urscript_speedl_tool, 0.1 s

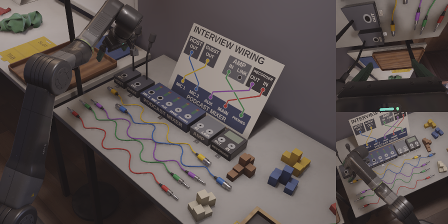R -191 788 1277, -37 84 39, -73 0 -69, 110. Base. Camera 974, 2 65 76, 100 -4 0

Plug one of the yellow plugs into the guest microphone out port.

speedl(in_tool([0.044, 0.001, 0.072, 0.00, 0.00, 0.00]), a=5)
rq_move(0)
set_base([0.000, 0.000, 0.00])
